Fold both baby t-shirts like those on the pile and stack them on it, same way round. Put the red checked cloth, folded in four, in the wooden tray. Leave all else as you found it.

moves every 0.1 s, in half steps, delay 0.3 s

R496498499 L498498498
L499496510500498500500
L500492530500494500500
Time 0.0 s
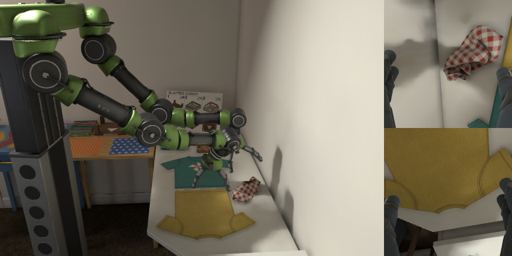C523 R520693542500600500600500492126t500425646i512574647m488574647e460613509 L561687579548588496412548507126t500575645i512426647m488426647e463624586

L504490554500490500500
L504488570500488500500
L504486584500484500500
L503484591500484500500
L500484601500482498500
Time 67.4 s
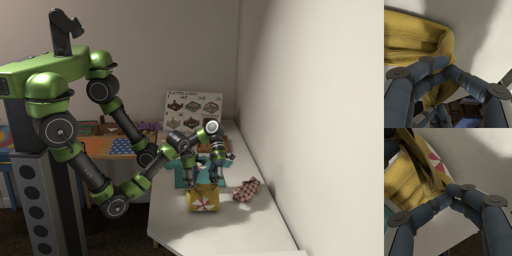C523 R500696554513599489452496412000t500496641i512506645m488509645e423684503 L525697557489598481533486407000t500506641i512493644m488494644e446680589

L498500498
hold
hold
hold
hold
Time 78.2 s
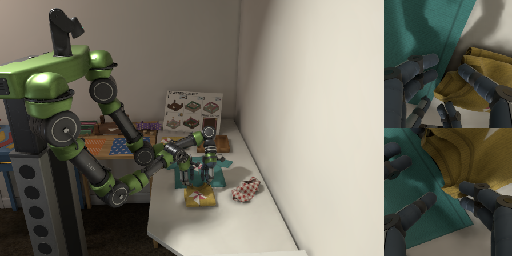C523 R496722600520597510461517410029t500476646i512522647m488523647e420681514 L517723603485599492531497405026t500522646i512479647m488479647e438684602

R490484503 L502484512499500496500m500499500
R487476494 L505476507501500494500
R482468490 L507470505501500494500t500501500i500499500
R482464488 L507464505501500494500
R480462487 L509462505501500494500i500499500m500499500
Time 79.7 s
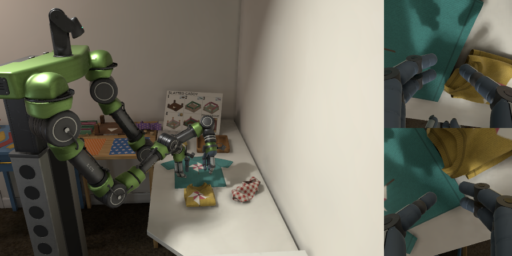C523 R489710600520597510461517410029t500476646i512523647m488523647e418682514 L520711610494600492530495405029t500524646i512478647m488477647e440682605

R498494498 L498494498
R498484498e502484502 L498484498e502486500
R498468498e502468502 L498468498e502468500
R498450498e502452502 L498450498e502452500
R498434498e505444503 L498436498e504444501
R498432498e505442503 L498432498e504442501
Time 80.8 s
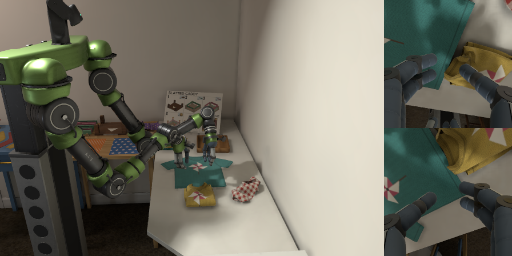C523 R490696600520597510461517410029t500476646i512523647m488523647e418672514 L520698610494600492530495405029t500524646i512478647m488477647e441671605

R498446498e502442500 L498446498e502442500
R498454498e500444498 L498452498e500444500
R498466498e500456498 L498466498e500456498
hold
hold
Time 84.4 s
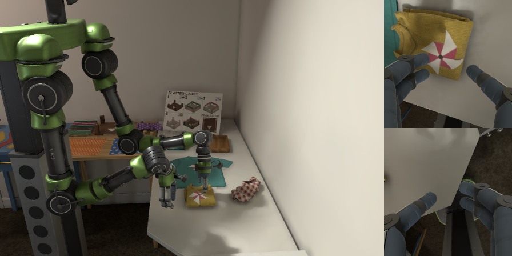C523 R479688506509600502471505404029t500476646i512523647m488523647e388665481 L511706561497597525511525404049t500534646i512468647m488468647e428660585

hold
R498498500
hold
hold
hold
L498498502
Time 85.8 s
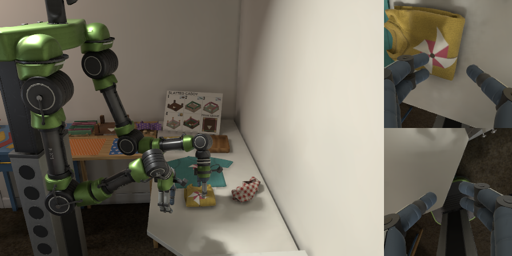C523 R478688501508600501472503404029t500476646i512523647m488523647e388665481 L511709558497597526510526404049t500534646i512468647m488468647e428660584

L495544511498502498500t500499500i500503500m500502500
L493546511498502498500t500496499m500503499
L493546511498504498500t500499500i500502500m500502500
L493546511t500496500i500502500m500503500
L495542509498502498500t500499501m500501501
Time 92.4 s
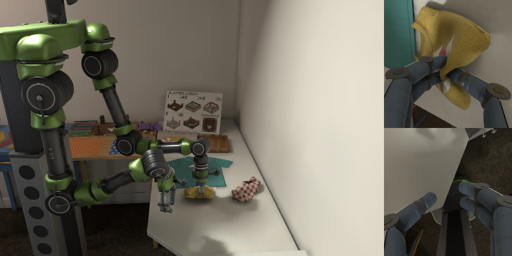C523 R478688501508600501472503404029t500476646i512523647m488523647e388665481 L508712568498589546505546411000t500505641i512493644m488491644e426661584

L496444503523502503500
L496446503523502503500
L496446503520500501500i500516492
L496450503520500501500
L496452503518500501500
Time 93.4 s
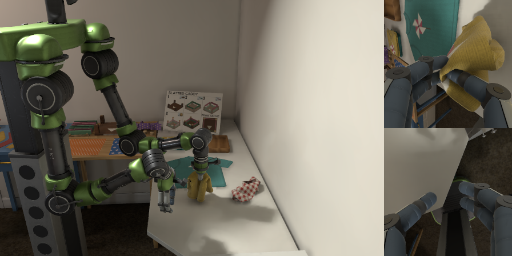C523 R478688501508600501472503404029t500476646i512523647m488523647e388665481 L508690569498572570502570428000t500505641i512493644m488491645e431658577

hold
L498496500502500500500
L498498500
hold
hold
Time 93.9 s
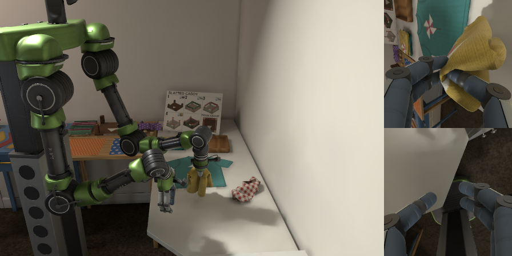C523 R478688501508600501472503404029t500476646i512523647m488523647e388665481 L508685569498567574502574433000t500505641i512493644m488491645e433657576

hold
hold
hold
hold
hold
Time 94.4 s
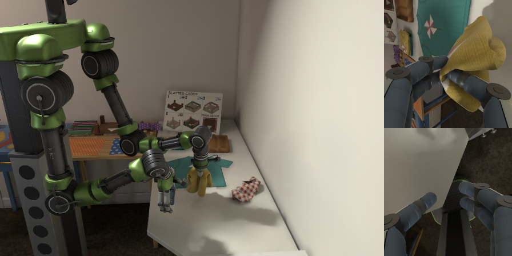C523 R478688501508600501472503404029t500476646i512523647m488523647e388665481 L508685569498567574502574433000t500505641i512493644m488491645e433657576

hold
hold
hold
hold
hold
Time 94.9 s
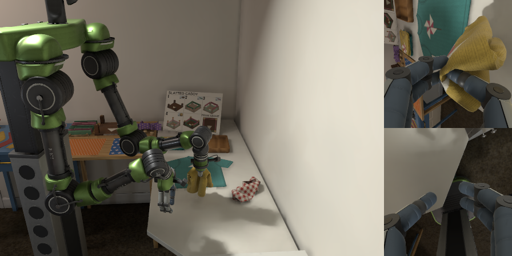C523 R478688501508600501472503404029t500476646i512523647m488523647e388665481 L508685569498567574502574433000t500505641i512493644m488491645e433657576

hold
hold
hold
hold
hold
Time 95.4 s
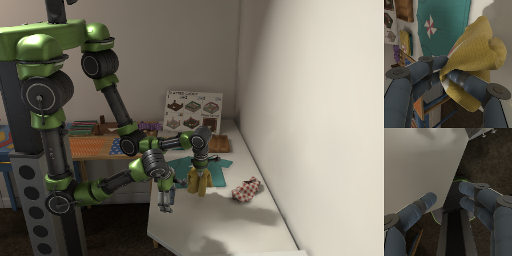C523 R478688501508600501472503404029t500476646i512523647m488523647e388665481 L508685569498567574502574433000t500505641i512493644m488491645e433657576

hold
L499498510500502500500
L501498522500506500500
L503498534500508500500
L504500540500510500500
L502498544500512500500
L503498546500512500500
L503498550500514500500
L504498554500514500500
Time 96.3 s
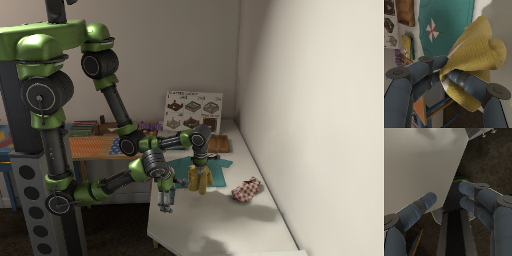C523 R478688501508600501472503404029t500476646i512523647m488523647e388665481 L508685574501567574499574433000t500505641i512493644m488491645e432658577

L504498558502514500500
L505496562502516500500
L503498564502516500500
L503498566500518500500
L502498568500518500500
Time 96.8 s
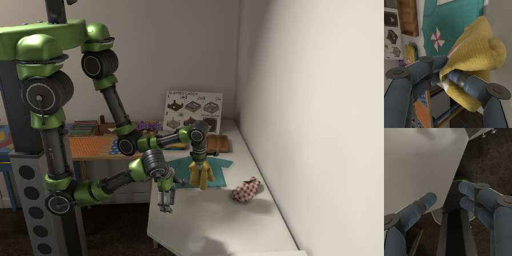C523 R478688501508600501472503404029t500476646i512523647m488523647e388665481 L510685585508567574492574433000t500505641i512493644m488491645e428660581

L502496572500518500500
L502496574500520500500
L503496576500520498500
L501498579502522500500
L501496581502522498500
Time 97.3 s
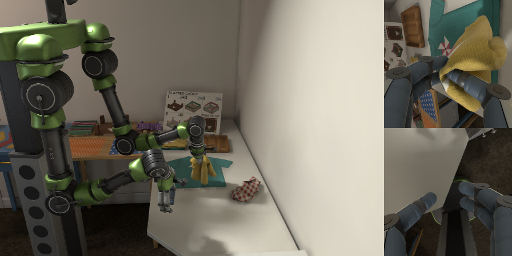C523 R478688501508600501472503404029t500476646i512523647m488523647e388665481 L511685599517567572484574435000t500505641i512493644m488491645e424661586

L500496583502522500500
L496494583502524498500
L492494586502524500500
L488494587502526500500
L486494589502526500500
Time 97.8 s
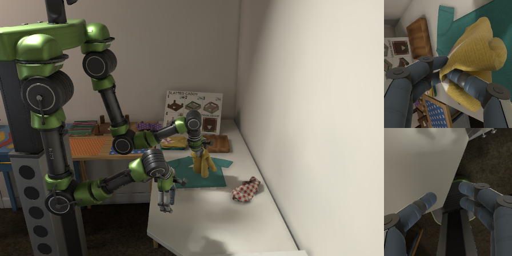C523 R478688501508600501472503404029t500476646i512523647m488523647e388665481 L512685615529567569475574438000t500505641i512493644m488491645e419663590

L484494589502526498500
L482494589502526498500
L481494592504526497500
L479494592504526499500
L477494592504526499500
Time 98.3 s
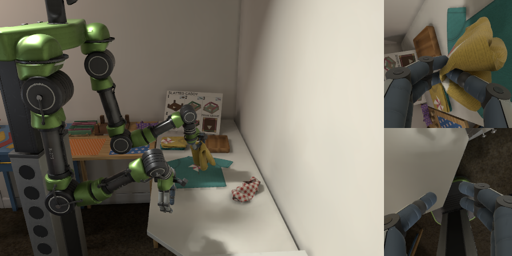C523 R478688501508600501472503404029t500476646i512523647m488523647e388665481 L510684632541566563464575444000t500505641i512493644m488491645e414664594

L476494590502526500500
L476494590502526500500
L477494592502526498500
L476494590502524498500
L476494590502524500500
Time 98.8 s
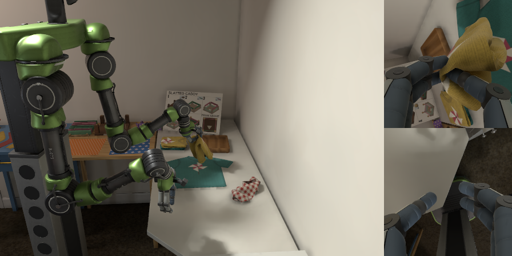C523 R478688501508600501472503404029t500476646i512523647m488523647e388665481 L507683651552565555455576453000t500505641i512493644m488491645e411664596

L476494588502524500500
L476494588500524502500
L476496586500524502500
L476496586500524502500
L476496584500524502500
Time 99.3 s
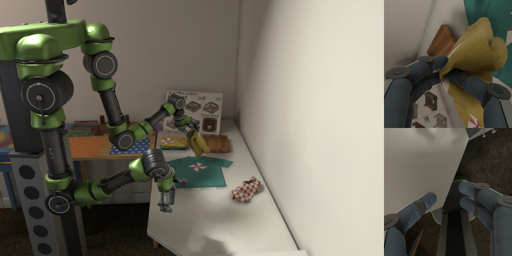C523 R478688501508600501472503404029t500476646i512523647m488523647e388665481 L503682669562564545448577462000t500505641i512493644m488491645e413663601

L475494582500522500500m500518491
L473494581500522500500
L473496579500522500500
L473496577500522502500
L472496575500520502500
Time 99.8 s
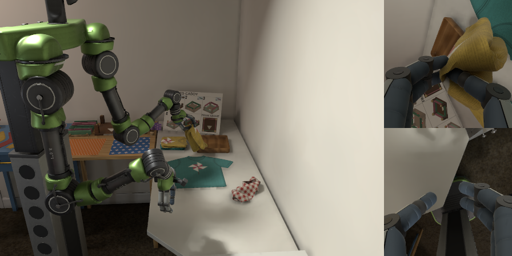C523 R478688501508600501472503404029t500476646i512523647m488523647e388665481 L498682686568565534442576471000t500505641i512493644m488491645e417661610

L474496570500520502500
L473496568500518502500
L473494566500518502500
L475494564500518500500
L474494560500518500500
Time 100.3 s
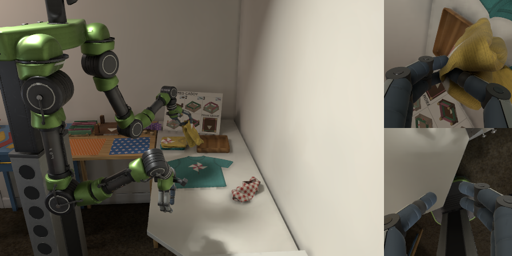C523 R478688501508600501472503404029t500476646i512523647m488523647e388665481 L493682702572566523437575480000t500505641i512493644m488491645e420658622

L476496558500516500500
L475496554500516502500
L477496552500514502500
L478496548500514502500
L480496543502512500500
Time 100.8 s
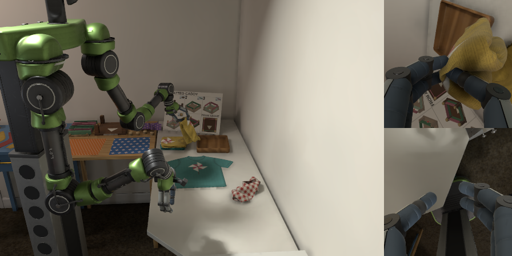C523 R478688501508600501472503404029t500476646i512523647m488523647e388665481 L489681714574566514435575488000t500505641i512493644m488491645e421652633

L482498541502512500500
L483498537500510500500
L484496531500510500500
L487496520
hold
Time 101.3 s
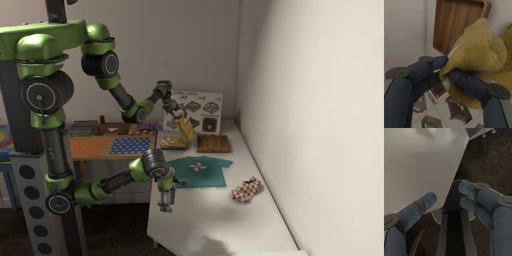C523 R478688501508600501472503404029t500476646i512523647m488523647e388665481 L485681724574567507434575494000t500505641i512493644m488491645e422647642

hold
hold
hold
hold
hold
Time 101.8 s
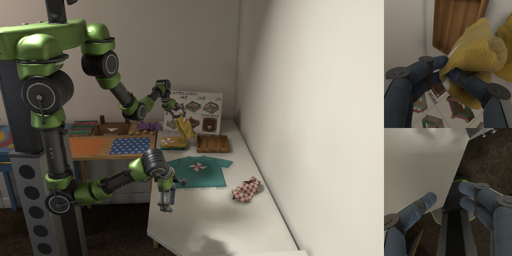C523 R478688501508600501472503404029t500476646i512523647m488523647e388665481 L483681727574567504434575496000t500505641i512493644m488491645e422644646

hold
L499496496
hold
hold
hold
L498498498
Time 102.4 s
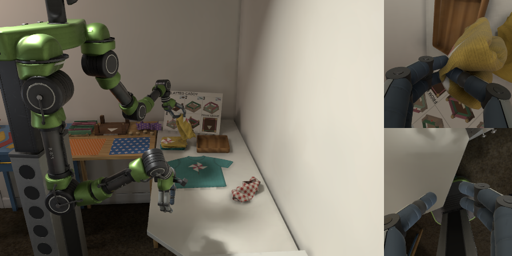C523 R478688501508600501472503404029t500476646i512523647m488523647e388665481 L483681727574567504433575496000t500505641i512493644m488491645e422644646

hold
hold
hold
hold
hold
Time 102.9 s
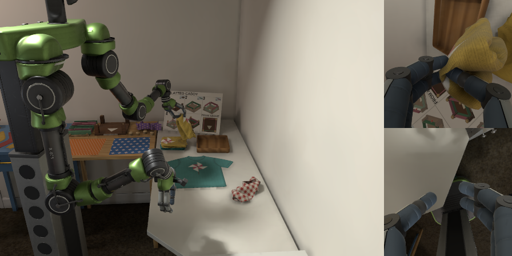C523 R478688501508600501472503404029t500476646i512523647m488523647e388665481 L484681727574567504433575496000t500505641i512493644m488491645e422644646

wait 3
L498498498
L498502498
L495508497
L493512497
L492516497
L490518497
L488520498500500502500
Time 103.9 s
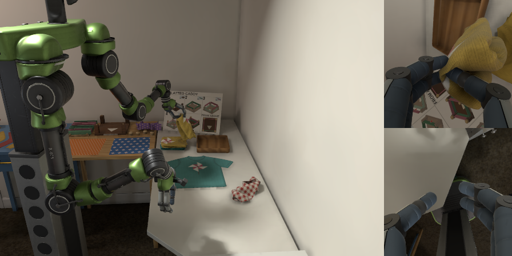C523 R478688501508600501472503404029t500476646i512523647m488523647e388665481 L483682727574567504433575496000t500505641i512493644m488491645e422644646

L488520498
L485520496
L481520497500500502500
L477518497501500504500
L473518498499500506500
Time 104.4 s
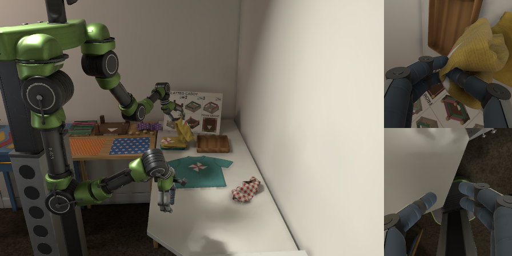C523 R478688501508600501472503404029t500476646i512523647m488523647e388665481 L482686727574567504433574496000t500505641i512493644m488491645e421645645

L471518498499500506500
L469520496499500506500
L469520496501500506500
L469520496501500508500
L467520497499500510500
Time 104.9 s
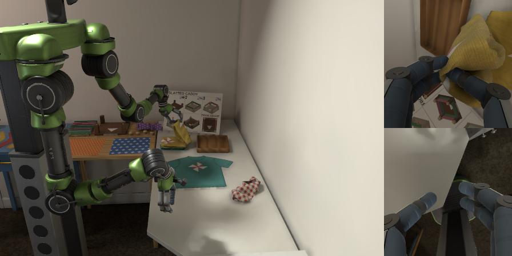C523 R478688501508600501472503404029t500476646i512523647m488523647e388665481 L477690727572570504431572496000t500505641i512493644m488491645e420646645

L465520497500500512500
L465520497500500512500
L465520497500500512500
L467520497500500512500
L467522495500500512500
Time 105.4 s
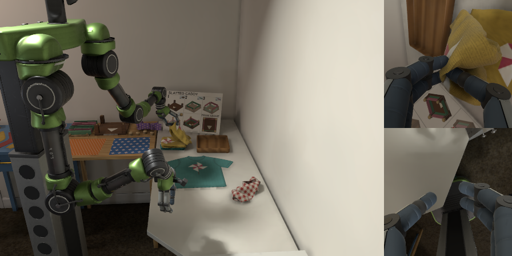C523 R478688501508600501472503404029t500476646i512523647m488523647e388665481 L471695726567574504426567496000t500505641i512493644m488491645e418647644

L469524494500500514500
L469524496500500514500
L471524496498500514500
L471526498498500514500
L471526498500500514500
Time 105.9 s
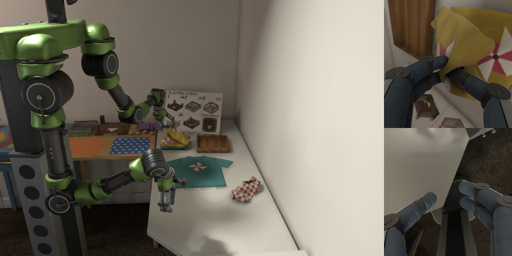C523 R478688501508600501472503404029t500476646i512523647m488523647e388665481 L464700726560580503421561496000t500505641i512493644m488491645e417648643

L473526498500500514500
L475526495500500514500
L479526495500500514500
L479526497500500514500
L481526497500500514500
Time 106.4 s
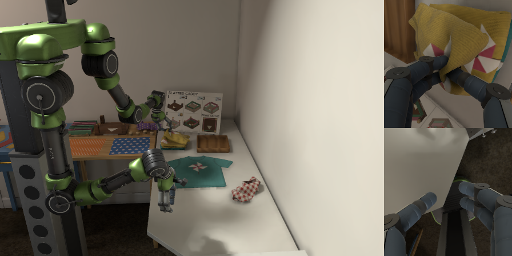C523 R478688501508600501472503404029t500476646i512523647m488523647e388665481 L459706726552585503415552495000t500505641i512493644m488491645e417647643

L482526499500500514500
L484526498500500514500
L486524498500500512500
L488522498500500512500
L490522497499500510500
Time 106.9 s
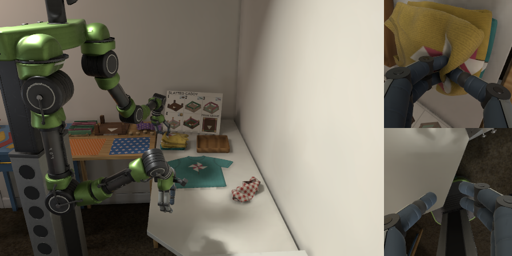C523 R478688501508600501472503404029t500476646i512523647m488523647e388665481 L455712725544590502410544495000t500505641i512493644m488491645e418647643

L492520497499500508500
L493520497499500508500
L496518499
L496514499501500506500
L496510499
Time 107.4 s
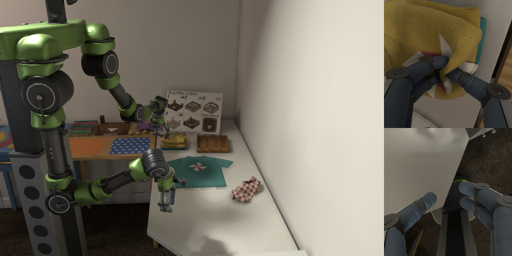C523 R478688501508600501472503404029t500476646i512523647m488523647e388665481 L453717725537593502407537495000t500505641i512493644m488491645e419646645

hold
hold
hold
hold
hold
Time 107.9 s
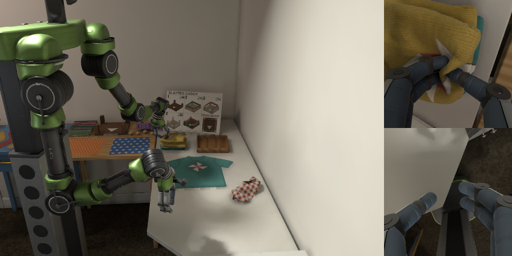C523 R478688501508600501472503404029t500476646i512523647m488523647e388665481 L453719725534594502406534495000t500505641i512493644m488491645e420645645

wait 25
L495504497t500486493i500513494m500515493
L492504497498500502500t500487494i500512495m500514494
L490502497t500492497i500508497m500510496
L488502498t500504502i500498501m500500499
L487502496498498502500t500512504i500492502m500494501
L487502496t500513504i500491502m500494501
L487500496t500516504i500489502m500492502
L488498498t500512502i500490501m500493501
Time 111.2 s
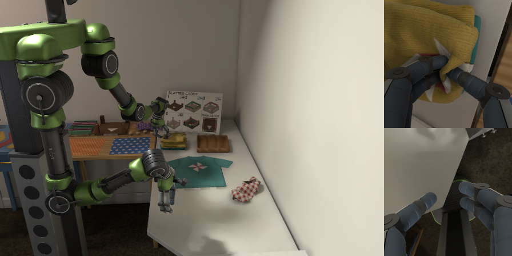C523 R478688501508600501472503404029t500476646i512523647m488523647e388665481 L452719725534594502406534495000t500506642i512491645m488489645e420645646

L488498498498500502500t500515502i500488501m500491501
L488496498t500504500m500492500
L488496498500500502500t500502500i500490500m500491500
L490494497t500501499i500490499m500490499
L490494497500500502500t500503499i500494499m500491499
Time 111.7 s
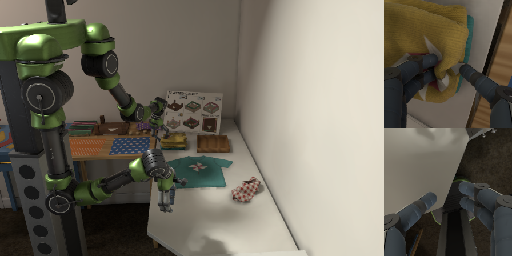C523 R478688501508600501472503404029t500476646i512523647m488523647e388665481 L449719725532595501406532494032t500526646i512477647m488478647e419646645

L490494497t500504500i500498500m500492499
L488494498t500504500m500498500
L488494498t500506500i500499500
L483490496500500498500i500499500
L481486497501500496500t500506500i500496500m500498500
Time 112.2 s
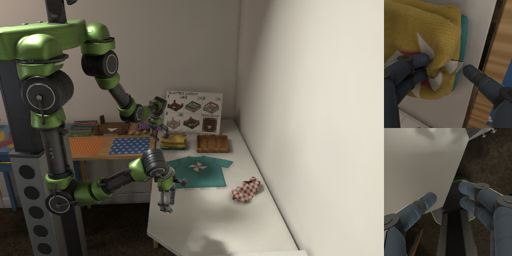C523 R478688501508600501472503404029t500476646i512523647m488523647e388665481 L448718725531595501405531494045t500529645i512468646m488466646e419646645

L479482497501500494500
L479480497501500492500t500504500i500496500m500496500
L479480497501500492500t500503500i500496500
L479482497501498492500t500504500i500496500m500496500
L492482499501494494500
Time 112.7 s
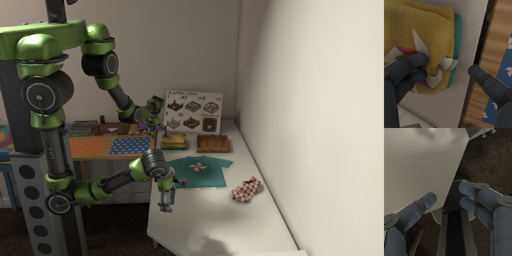C523 R478688501508600501472503404029t500476646i512523647m488523647e388665481 L445716725533594502406533494054t500536645i512465646m488465646e417647643

L506480499501488494500t500504500i500496500m500496500
L518476499503480493500
L524474501505474493500t500504500i500496500m500496500
L530470500505470493500i500497500
L534468499505468493500t500504500i500496500m500496500
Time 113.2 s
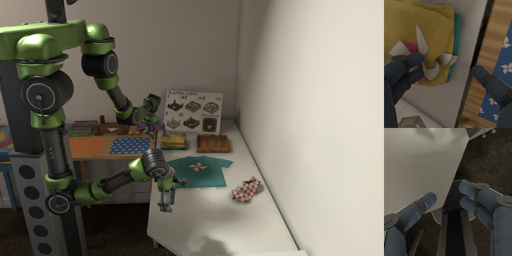C523 R478688501508600501472503404029t500476646i512523647m488523647e388665481 L443713725538593504408538491064t500541645i512460646m488460646e414649641

L536466499505466491500t500504500i500496500m500496500
L538464501505464491500i500496500
L538462501507462491500t500505500i500495500m500495500
L542460500507460489500
L542460500507458489500t500506500i500494500m500494500
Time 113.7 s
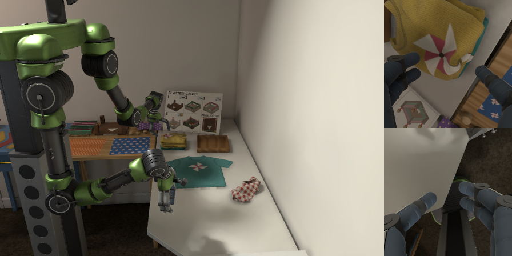C523 R478688501508600501472503404029t500476646i512523647m488523647e388665481 L450707725540590515414543473074t500546645i512455646m488455646e415650639

L544460500507458489500t500503500i500496500m500496500
L544460500507458491500t500505500i500494500m500494500
L544460500507460491500i500496500m500496500
L542460500507460489500t500506500i500494500m500494500
L543462502507462489500t500504500i500497500m500497500
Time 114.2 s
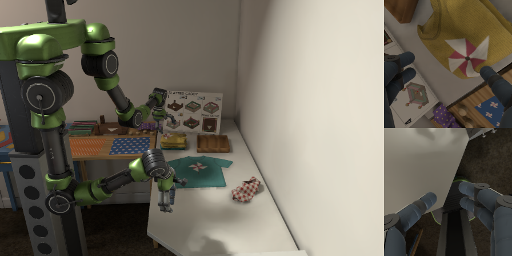C523 R478688501508600501472503404029t500476646i512523647m488523647e388665481 L459699726539587531428550452086t500552646i512449647m488449646e418651637

L540464500505462491500t500505500i500495500m500495500
L538464501505464491500t500504500m500496500
L535466501505468491500t500505500i500495500m500495500
L533468501505470491500i500496500m500496500
L528472500505474493500t500503500i500496500m500497500
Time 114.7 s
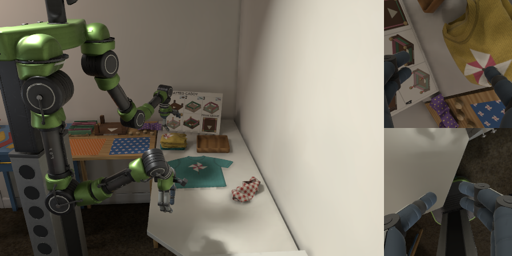C523 R478688501508600501472503404029t500476646i512523647m488523647e388665481 L468692727534583545447556437099t500559646i512442647m488443646e421651636

L524476499503478493500t500502500m500498500
L516484498503484495500
L508490499502492498500
hold
hold
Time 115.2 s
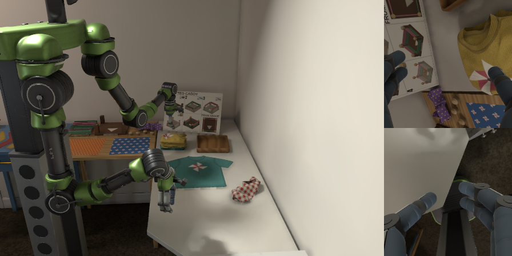C523 R478688501508600501472503404029t500476646i512523647m488523647e388665481 L474686727528580554463560430109t500564646i512437647m488438647e424650636

hold
R504502499500502500500 L511498494502496498500m500501500
R510506501500506502500 L527498492502492498500t500496501i500503501m500504501
R516508500498508502500 L540500486503488495500t500498500i500502500m500502500
R520510501499510504500 L548498485503488495500t500494501i500504501m500504501
R524510501499510504500 L554500480503486493500t500499499i500501499m500501499
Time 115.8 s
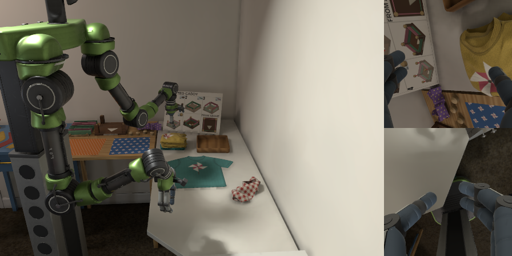C523 R478688501508600501471503404029t500476646i512523647m488523647e388665481 L475685728527579555465561429110t500564646i512437647m488438647e425650636

R527510502499512504500 L557498478503484493500t500496500i500503500m500504500
R527512502499512504500 L561498473503482492500t500486501i500510501m500511501
R527512504499512504500 L565498471503482492500t500497500i500504500m500503500
R531512504499512504500 L568500466503482492500t500496500i500503500m500504500
R531512504499514504500 L571500462501480490500t500503499i500500499m500499499
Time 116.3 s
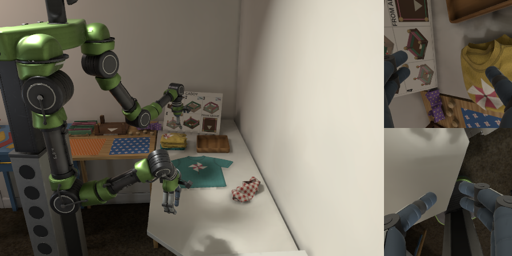C523 R483690502505600499465501406029t500476646i512523647m488523647e392665481 L485686725524577559474564427101t500560646i512441647m488442647e429649635

R533512505499514504500 L572500455501480490500t500499500m500501500
R535514505499516504500m500499500 L576500451500478488500t500493500i500505500m500505500
R535514507499516504500 L575502445498478488500t500500499i500500499m500501500
R537512507499516504500 L576502441498478488500t500493500i500506500m500507500
R537512507498516502500 L575504433496476488500t500500499i500502500m500501500
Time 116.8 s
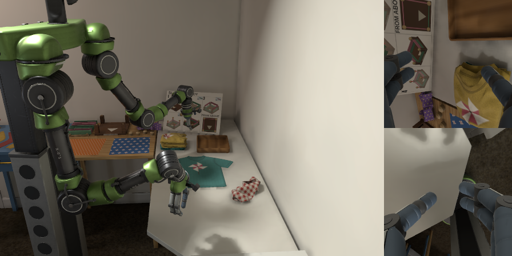C523 R489693503502600498457499410029t500476646i512523647m488523647e399664482 L499686718521575563488566426090t500554646i512446647m488447647e434648632

R538510509498516502500 L577504428496476486500t500494500i500505500m500504500
R538510509498516502500 L576506423494476487500t500486499i500511500m500510500
R538510511499516504500t500501500i500499500 L575506417492476487500t500497500i500505500m500504500
R538510511499516504500 L574506411492474487500t500497500
R540508512498516502500 L571508405490474487500t500503500i500501500m500501500
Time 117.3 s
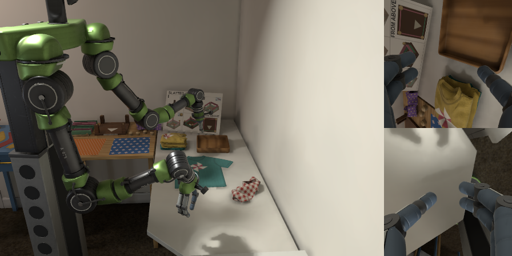C523 R497696505498600496447496415029t500476646i512523647m488522647e406664483 L515687707516574565505565424080t500548646i512451647m488452647e441647627

R540508512498518502500 L569508399488474486500
R540508514498518502500 L566510394486474486500t500498500i500504500m500504500
R540506514500516502500 L563510390486474488500t500495500
R540506514500516502500m500499500 L560512384484474488500t500497500
R540504514498516500500 L558512381482474488500t500495500i500504500m500504500
